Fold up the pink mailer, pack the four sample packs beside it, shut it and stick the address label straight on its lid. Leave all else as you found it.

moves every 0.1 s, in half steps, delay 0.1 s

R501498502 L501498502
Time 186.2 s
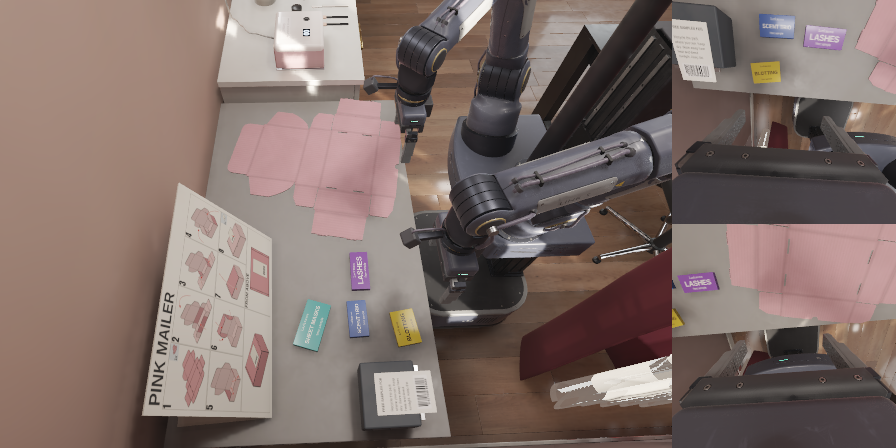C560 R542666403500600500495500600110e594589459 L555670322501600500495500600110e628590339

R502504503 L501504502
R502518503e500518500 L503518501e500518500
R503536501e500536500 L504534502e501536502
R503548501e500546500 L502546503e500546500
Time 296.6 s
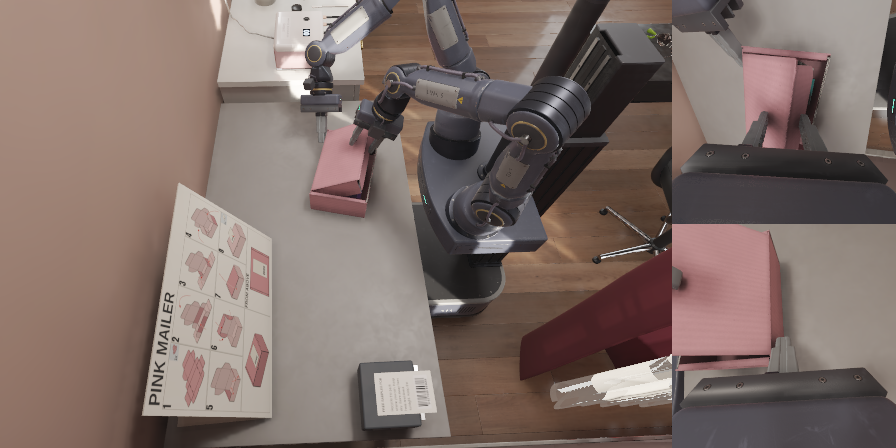C560 R494708440503574432403518516000e553616489 L520690420466594505593535484045e586605360

hold
hold
L502508499502502506500
L504514495503502515500
L505518494503502518500
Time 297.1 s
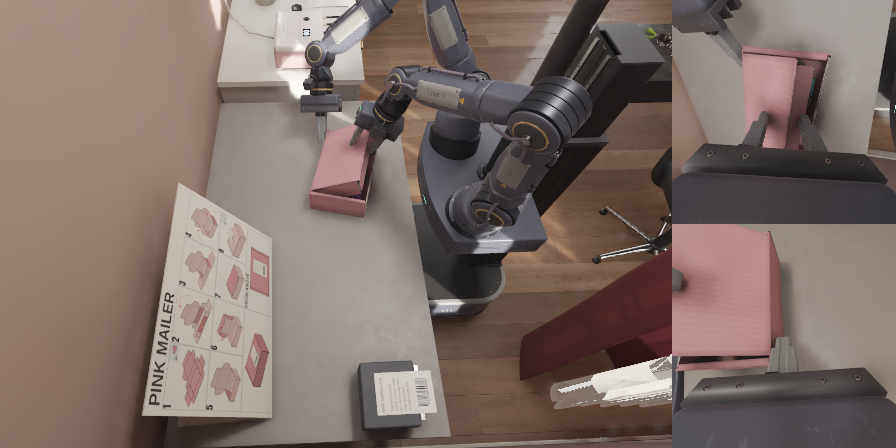C560 R494708440503574432403519516000e553616489 L521691419461592507591539484045e588605359

R503500501 L507518495503502518500
L505520497503500518500
L508518497503500515525
L518518497502500503500
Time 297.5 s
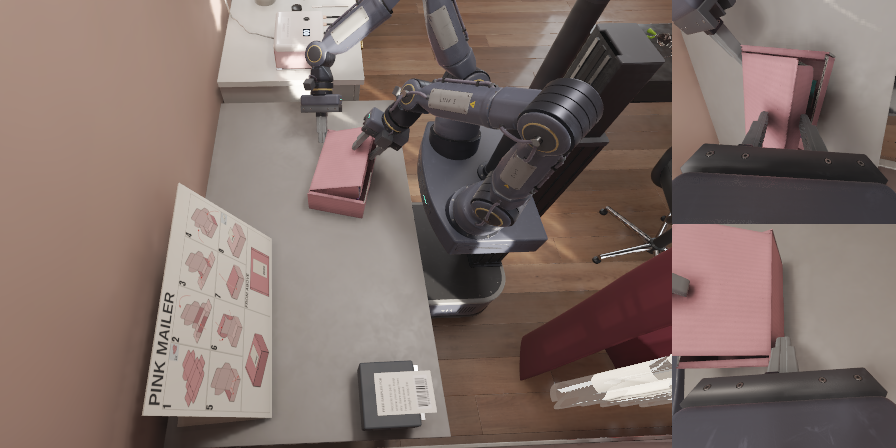C560 R494708440503574432403519516000e553616489 L522695419450586509585551484045e591604359

L527518496499500491500
R500498500 L524524496
R499498498500502500500 L517530496
R497498499 L512536496
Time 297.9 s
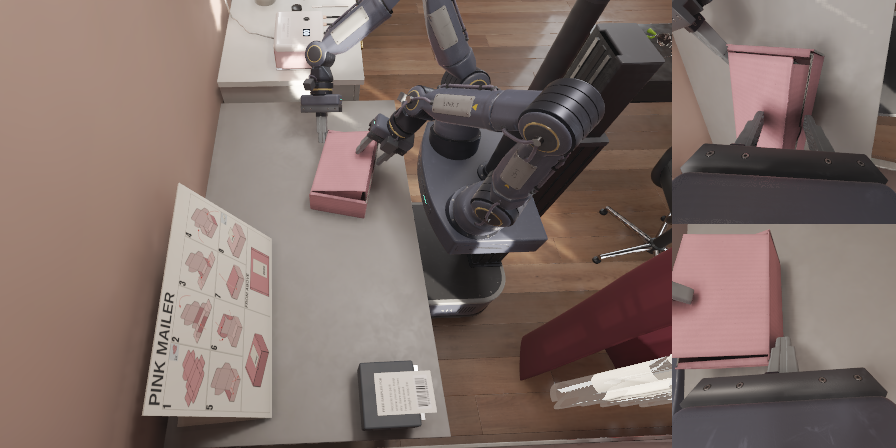C560 R494708440503574432403519517000e553616489 L526700418453588508587547484070e590604359

R499498498500502500500 L509536499
L507536500
L504532499
L503522501
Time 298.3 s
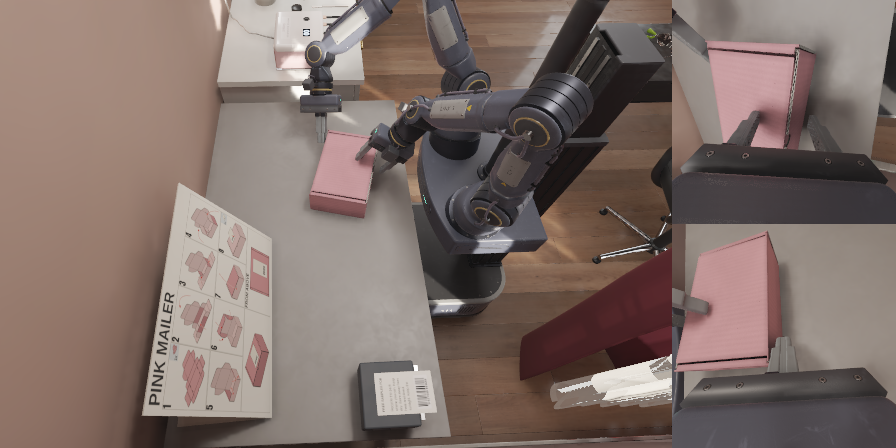C560 R493708440502574432403519517000e553616489 L527707418453588509586548484071e586604362

hold
R500500500 L503510498499500496500
hold
hold
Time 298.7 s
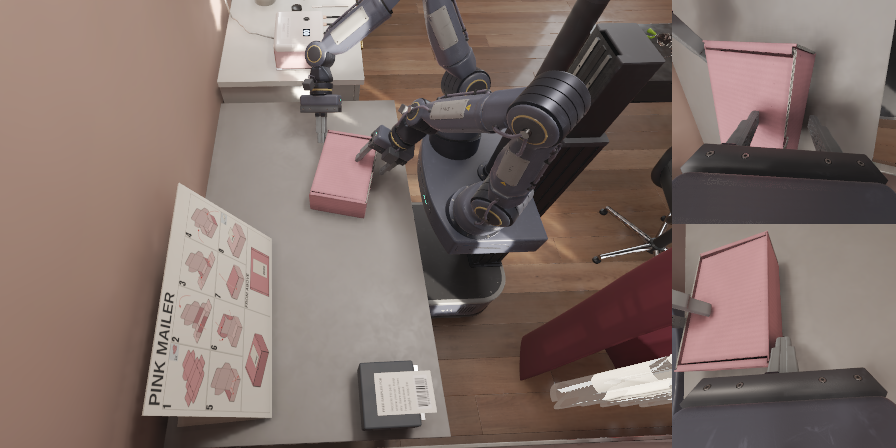C560 R493708440502574432403519517000e552616489 L527707418452587509586549484071e587604362

R496472501e513492494 L508462497498500497460
R491444501e523486494 L510418493499500496460
R494430499501500502500e528482498 L497400478506496501460
R501432497504500502500 L475418457513492508460
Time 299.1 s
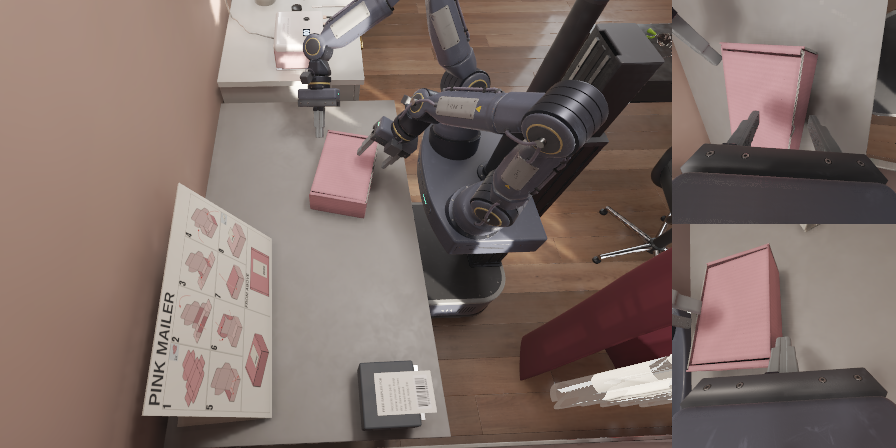C560 R492699440502574433403518518000e556613489 L527694416452587509586549485060e595605355

R512444486516500506500 L452452431517486515466
R524454476528498509500 L441482412520484518500
R533460470536498509500 L445500400518484519500
R537462469536498509500 L449506392516482520500
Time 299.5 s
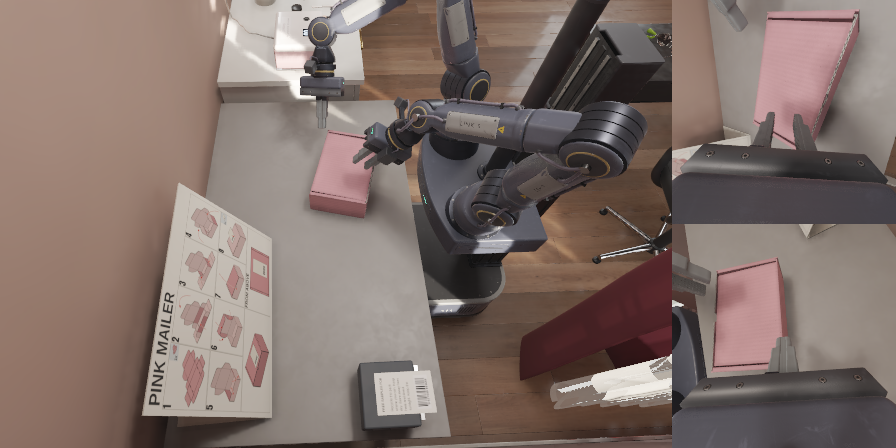C560 R497688435497586449402509520000e567608486 L515689396440578515580560504026e606607348

R537464469536498509500 L460508389515482521500
R535466470533498509500 L468508388513482522500
R523478481521498505500 L479506386509482523500
L485504391506482523500
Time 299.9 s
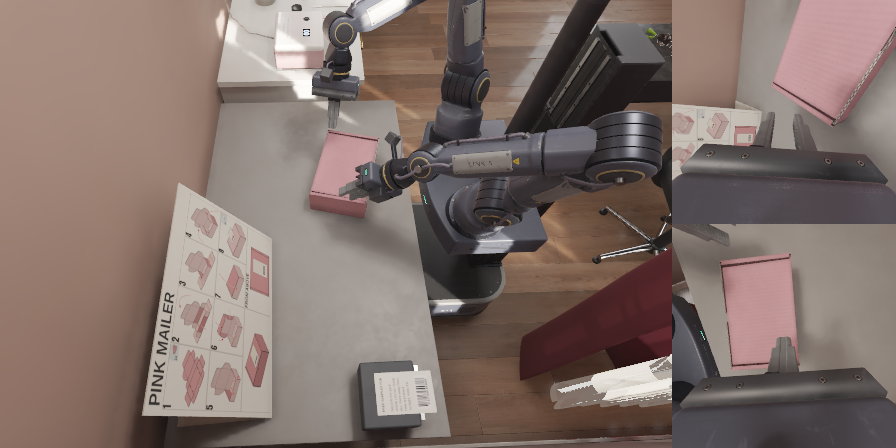C560 R502682430493594466402500519000e575605482 L509690375428568514569570518026e613608347

L493502420503486515500
R501500502500500500500 L501498453501492509500
L506496469500496507500e508494521
L505496472499496506500e502490530
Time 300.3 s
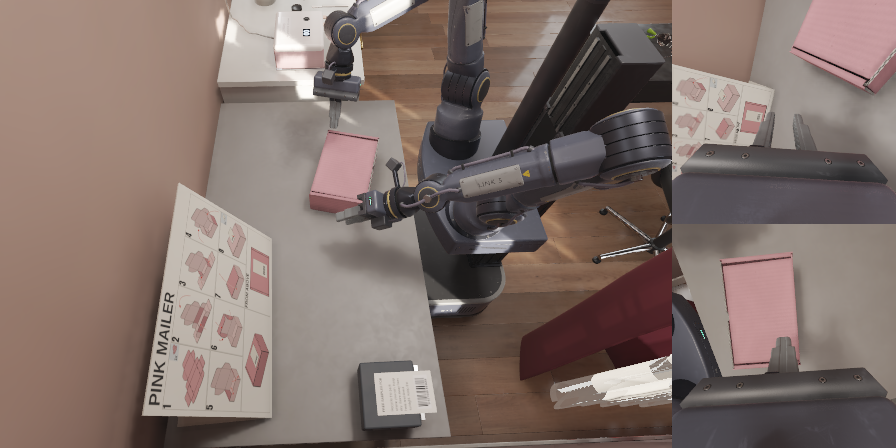C560 R502682430493594467402500519000e574605481 L508691363422561510562575523026e616607349

L502498472499494506500e498492526
L501498470499494506500e497496514
L502500472499494506500
L503498469500494507500
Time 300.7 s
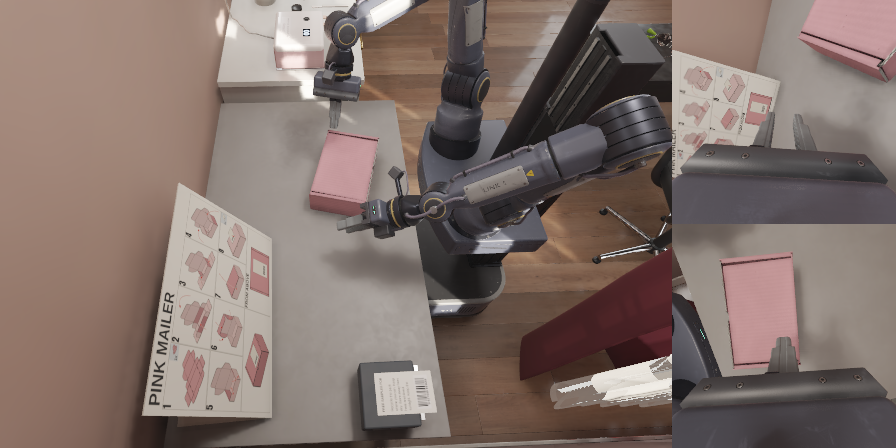C560 R502682430493594467402500519000e574605481 L508691357419558507558577525026e615606353

L509498443499490513500
L517496408497486517500
R503498501 L526492390495482521500
L532490385493480522500
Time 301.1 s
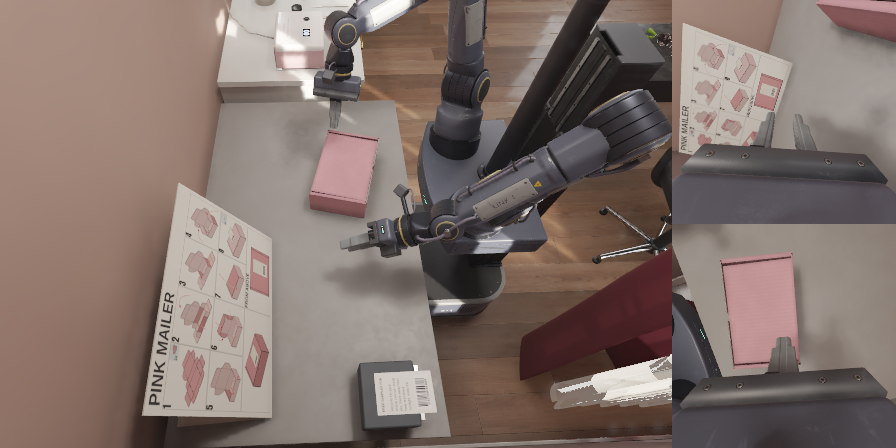C560 R502682430493594466402500519000e574605481 L510690340413549498547584529026e615605355

L540490387489480520500
L547490392487482519500
L553488397485482517500
L560486397484482516500
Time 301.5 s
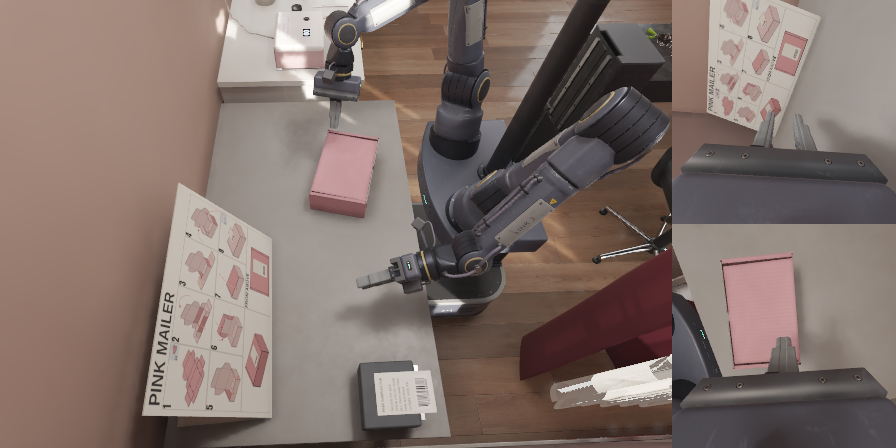C560 R502682430493594466402500519000e574605481 L520689317408536483531591526026e612605355

L569486403480482514500
L574488410479482512500
L582490414480482509500
L584490422479484508500
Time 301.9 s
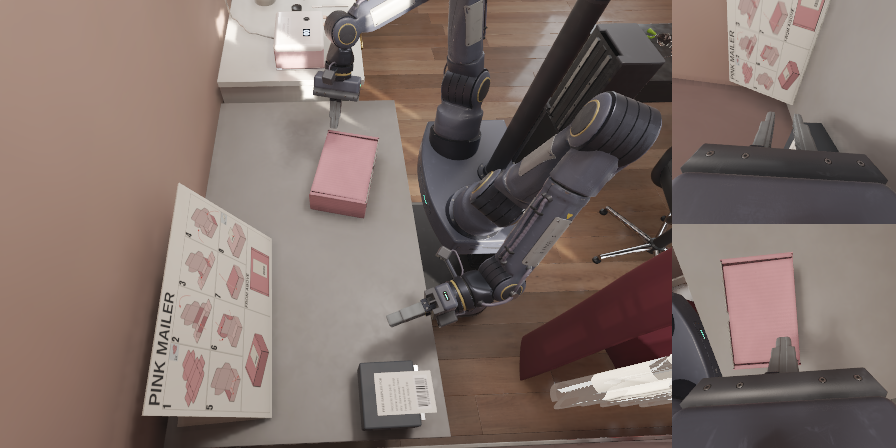C560 R502682430493594466402500519000e574605481 L535686298409524467520597516026e608605353

L593494428479486505500
L596500435481486504500
L590506447484488501500
L577510461487490499500
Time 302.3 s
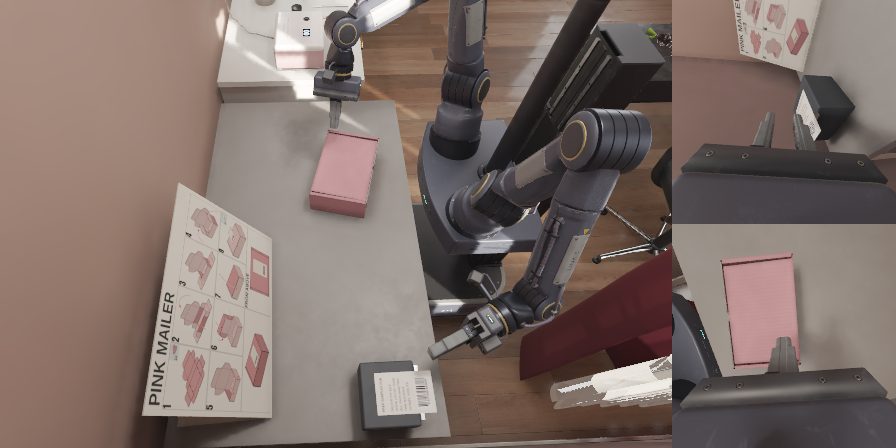C560 R502682430493594466402500519000e574605481 L554686284412517456517599504026e603607346

L550508477492494498500
L521504492
hold
hold
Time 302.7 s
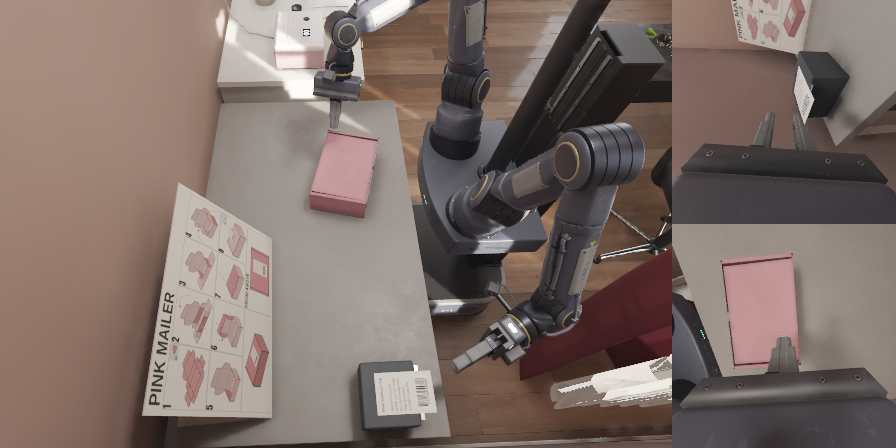C560 R502682430493594467402500519000e574605481 L560688281413516453517598501026e602609343

hold
L498526497
L493554490
L481562479
L468548476
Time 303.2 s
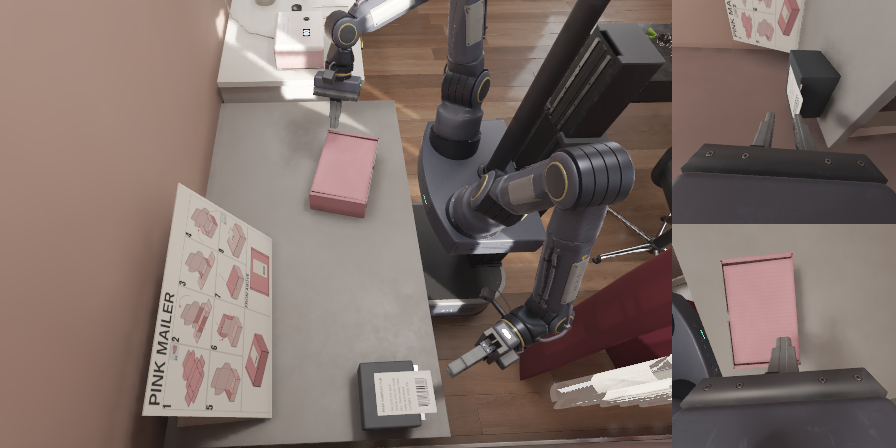C560 R502682430493594467402500519000e574605481 L558697278413516453517598501026e596615332

L469526483
L478510489
L483502493
L485500493
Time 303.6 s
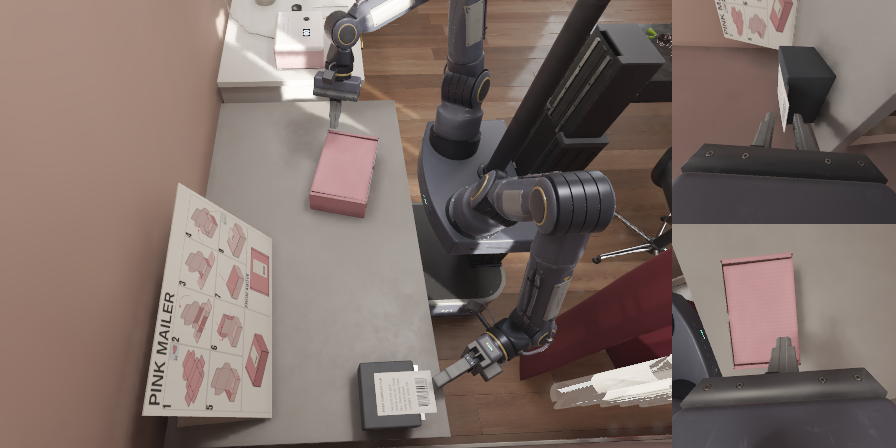C560 R502682430493594467402500519000e574605481 L552701275413516453517598501026e592618328

L492498496
hold
hold
L502498503498500501474
hold
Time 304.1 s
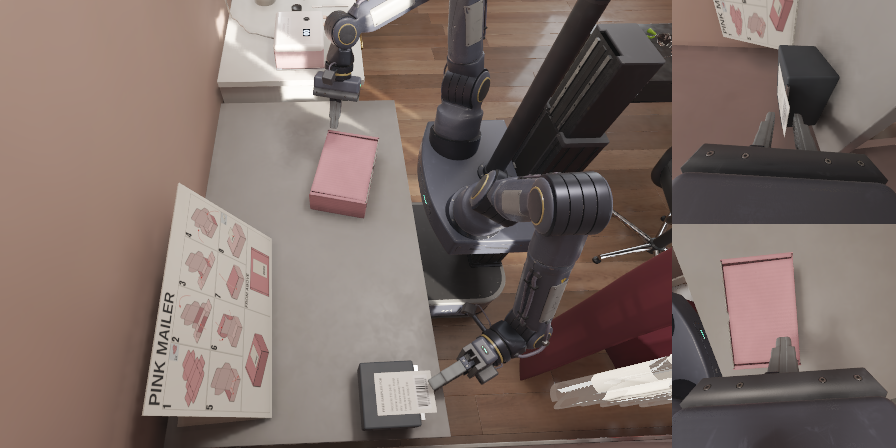C560 R502682430493594467402500519000e574605481 L551701274413515453517599501026e592618328

hold
hold
hold
hold
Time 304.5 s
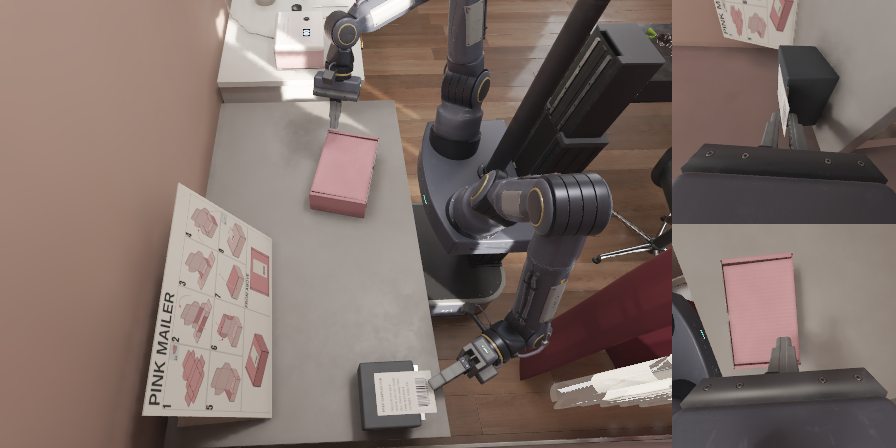C560 R502682430493594467402500519000e574605481 L551701274413515453517599501001e591618328

hold
hold
L503494501501500497500
L504484502
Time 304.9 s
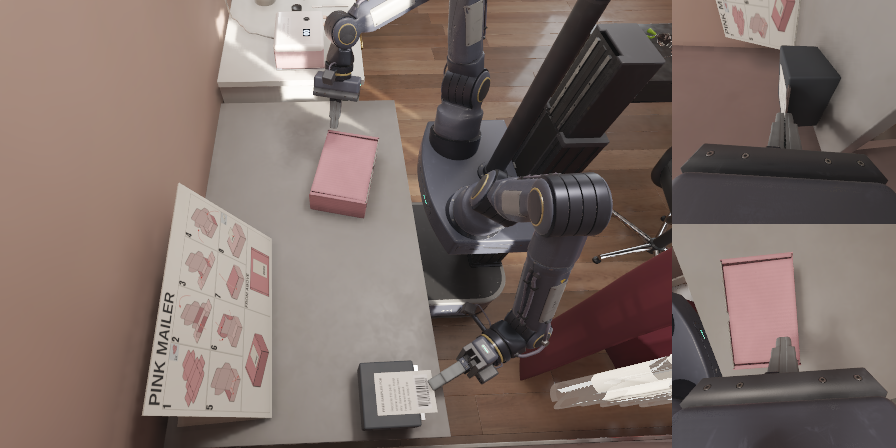C560 R502682430493594467402500519000e574605481 L551700274413515453517599501000e592618328

L506476501
L507474503
L504464502
L504452502
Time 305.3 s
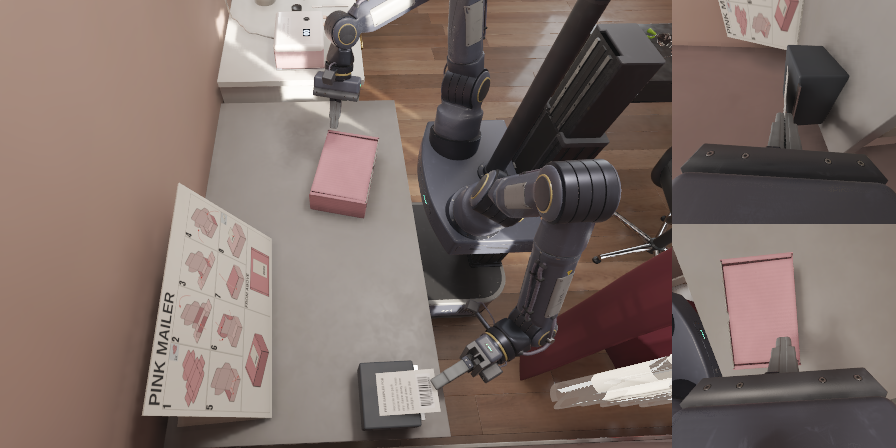C560 R502682430493594467402500519000e574605481 L552695274413516453517598501000e595614334

L504446502
L505448504
L504466502
hold
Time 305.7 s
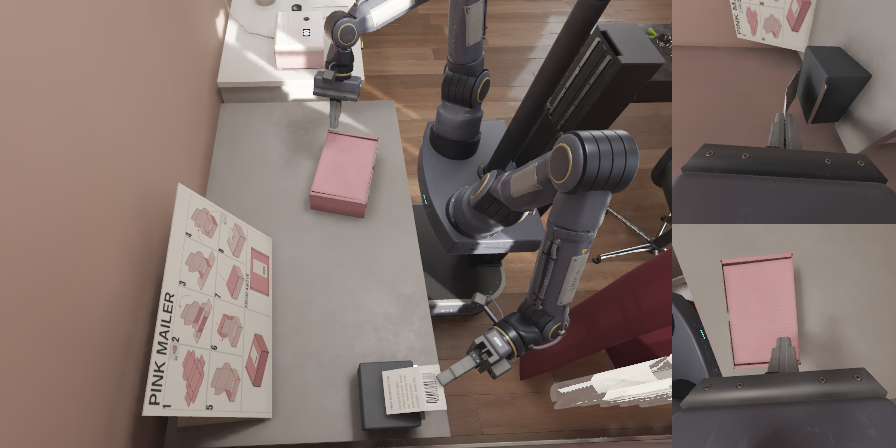C560 R502682430493594467402500519000e574605481 L552685274413516453517598501000e601609342

hold
hold
hold
hold
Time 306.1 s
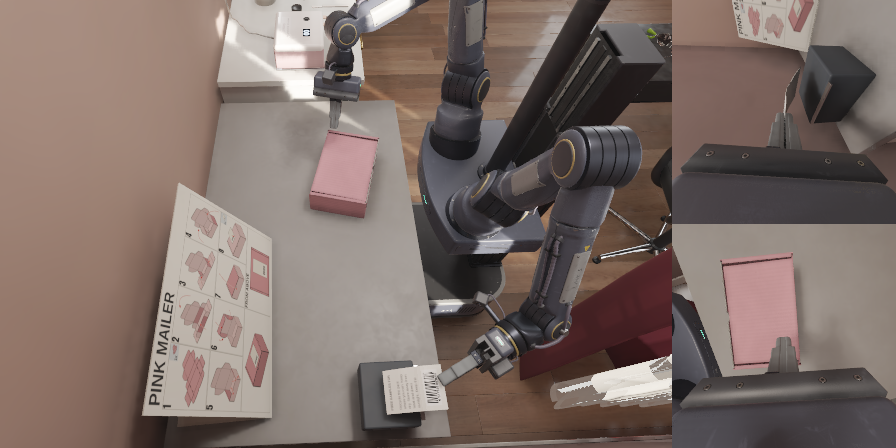C560 R502682430493594467402500519000e574605481 L552685274413516453517598501000e601609343

hold
L502498503
hold
hold
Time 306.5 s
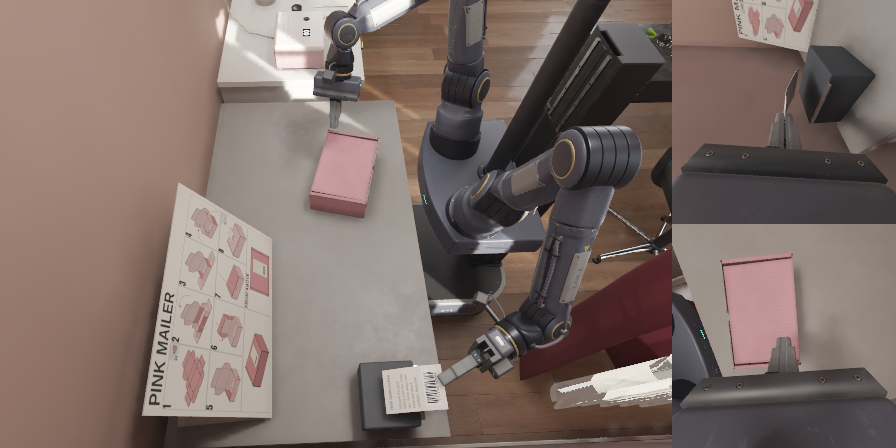C560 R502682430493594467402500519000e574605481 L552685274413516453517598501000e601609343

hold
L462494522
L420492543500502500500
L404490555499504498500
L408492557499504498500
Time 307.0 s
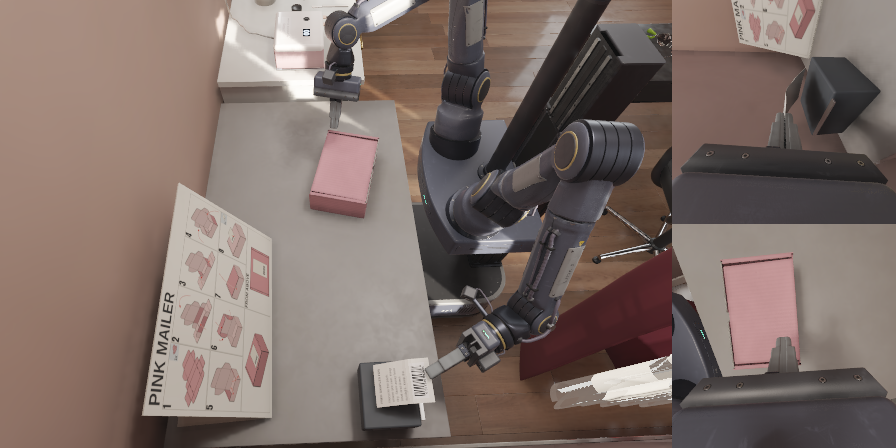C560 R502682430493594467402500519000e574605481 L542684280413516453518598501000e603607346

L409492566499504498500
L415492571501504497500
L424490577501504497500
L429490584500506500500
